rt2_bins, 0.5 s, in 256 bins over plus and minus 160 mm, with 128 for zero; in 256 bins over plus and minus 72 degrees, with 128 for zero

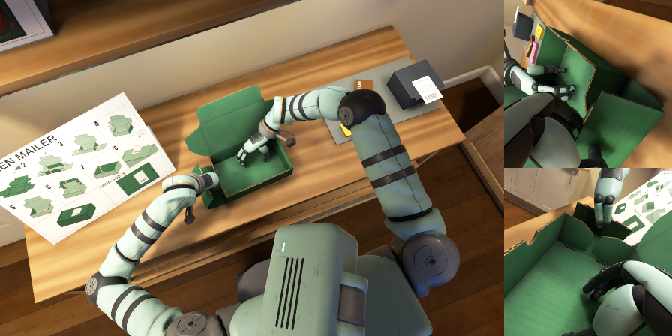R 480 -26 837, -33 7 -94, 11 99 3, 53, tips 13 7 104, 18 72 105, 3 72 105. L 457 141 874, 35 23 -91, -15 97 19, 0, tips 15 -25 91, 17 -38 90, 5 -38 52. Base. Camera 133 82 1826, 32 -9 -94, -34 -94 -3

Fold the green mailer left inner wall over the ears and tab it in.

0 128 128 128 128 128 128 69 128 128 128 128 128 128 128 128 128 130 92 156 132 128 128 255 128 128 128 129 129 127 128 128 128 128 128 128
